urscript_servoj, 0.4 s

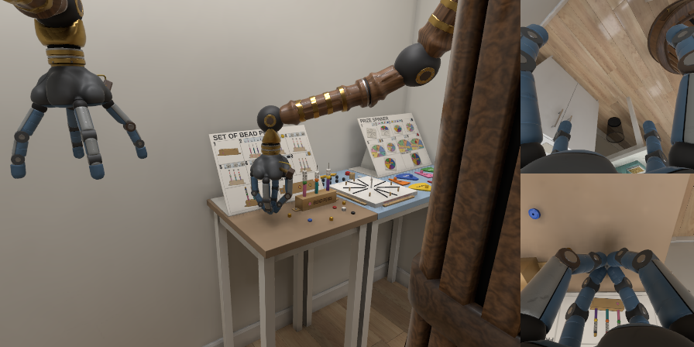R joints 9 34 -83 68 35 -75 12, 545 101 848, 0 1 -100, 64 77 1, 8, tips 0 -14 178, 13 -1 178, 0 14 178, -14 0 179. L joints 107 61 -106 114 57 -89 117, 420 572 1090, 0 0 -100, 26 -97 0, 195, tips 0 110 179, 110 0 179, 0 -110 179, -110 0 179. Torso joints 658. Base. Camera -261 470 1225, 89 -37 -28, -39 -92 -2
servoj([0.1580, 0.6000, -1.4535, 1.1822, 0.6173, -1.3044, 0.2176]) # right
rq_move(245) # right
set_thumb([0.000, -0.014, 0.178]) # right
set_index([0.013, -0.001, 0.178]) # right
set_middle([0.000, 0.014, 0.178]) # right
set_ring([-0.014, 0.000, 0.179]) # right
servoj([1.8654, 1.0635, -1.8568, 1.9951, 0.9923, -1.5463, 2.0474]) # left
rq_move(0) # left
set_thumb([0.000, 0.110, 0.179]) # left
set_index([0.110, 0.000, 0.179]) # left
set_middle([0.000, -0.110, 0.179]) # left
set_ring([-0.110, 0.000, 0.179]) # left
set_torso([0.658])
set_base([0.000, 0.000, 0.0000])

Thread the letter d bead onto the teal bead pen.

servoj([0.2715, 0.6224, -1.4687, 1.4112, 0.6214, -1.4970, 0.2850]) # right
rq_move(255) # right
set_thumb([0.000, -0.010, 0.176]) # right
set_index([0.007, 0.000, 0.175]) # right
set_middle([0.000, 0.007, 0.175]) # right
set_ring([-0.007, 0.000, 0.175]) # right
servoj([1.8654, 1.0641, -1.8561, 1.9961, 0.9929, -1.5471, 2.0479]) # left
set_base([0.000, 0.000, -0.0003])
